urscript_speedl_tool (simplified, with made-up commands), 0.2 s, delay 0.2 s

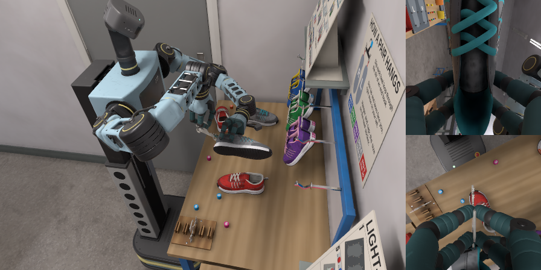R -77 679 805, -4 99 9, 62 -5 78, 0, tips 19 -5 130, 19 7 130, -19 7 130, -19 -5 130. L 2 718 732, -43 0 -90, 0 -100 0, 32, tips 19 24 129, 19 -24 130, -19 -23 129, -19 23 130. Base. Camera 1835, -8 67 73, 99 12 0

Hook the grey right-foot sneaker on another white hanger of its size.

right: speedl(in_tool([0.000, 0.000, 0.000, 0.00, 0.00, 0.00]), a=5)
right: rq_move(255)
right: set_thumb([0.000, 0.000, 0.000])
right: set_index([0.000, 0.000, 0.000])
right: set_middle([0.000, 0.000, 0.000])
right: set_ring([0.000, 0.000, 0.000])
left: speedl(in_tool([0.002, -0.035, -0.003, 0.04, 0.00, -0.14]), a=5)
left: rq_move(215)
left: set_thumb([0.000, 0.000, 0.000])
left: set_index([0.000, 0.000, 0.000])
left: set_middle([0.000, 0.000, 0.000])
left: set_ring([0.000, 0.000, 0.000])
set_base([0.000, 0.000, 0.00])
